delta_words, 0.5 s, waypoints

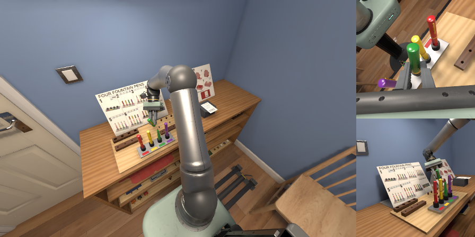R -148 518 472, -2 71 -71, -94 24 26, 16. Base. Camera 690, 0 71 70, 100 0 0

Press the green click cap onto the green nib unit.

R right 28 up 19 near 23 tipnear 13 ccw 15 tipleft 15 close 8 B500500500
